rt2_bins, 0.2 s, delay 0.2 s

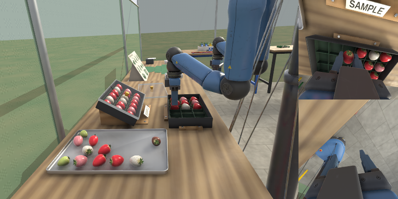R 308 -383 91, 0 0 -100, 1 -100 0, 71. L 370 109 77, 0 0 -100, 50 -86 0, 32. Base. Camera -52 935 421, 54 -77 -34, -83 -55 -5

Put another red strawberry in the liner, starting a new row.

0 128 128 128 128 128 128 64 128 128 115 128 128 128 170 128 128 128
